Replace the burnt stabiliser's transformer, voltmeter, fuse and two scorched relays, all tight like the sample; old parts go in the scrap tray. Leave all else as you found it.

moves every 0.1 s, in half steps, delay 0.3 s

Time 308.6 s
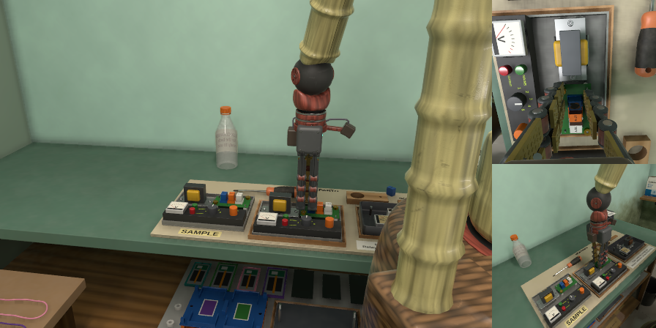C522 R530607469500600500517500599026e549447420

hold
hold
hold
hold
hold
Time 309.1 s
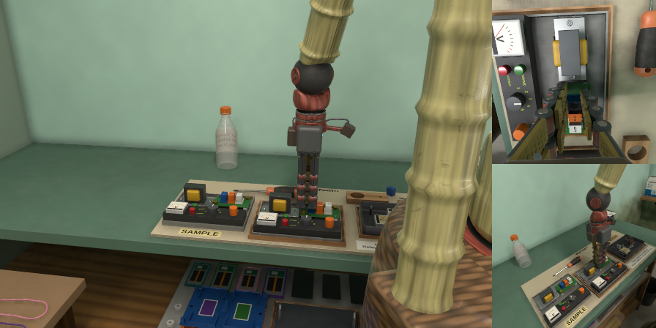C522 R530607469500600500517500598017e549447420

hold
hold
hold
R501488497
R501480497
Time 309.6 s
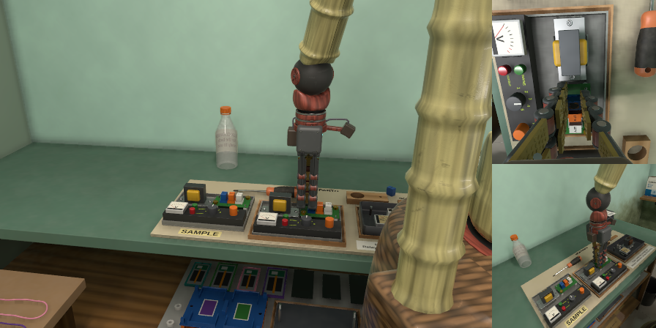C522 R530607469500600500517500598016e549447420

hold
R504492498
hold
hold
hold
